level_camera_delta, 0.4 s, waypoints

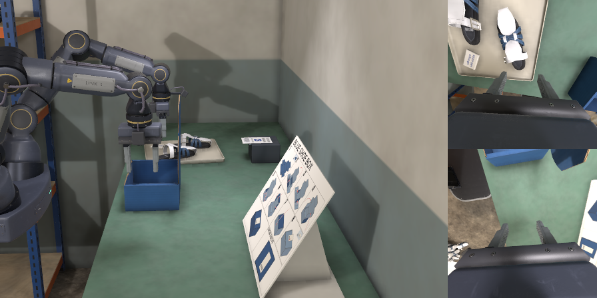R -218 517 1434, 1 100 1, 100 -1 1, 60. L -230 595 2052, 0 100 -1, 18 -1 -98, 66. Base. Camera 1517, 0 31 95, 100 0 0

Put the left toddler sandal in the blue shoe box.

R500499496499494501500 L535511654500490500500
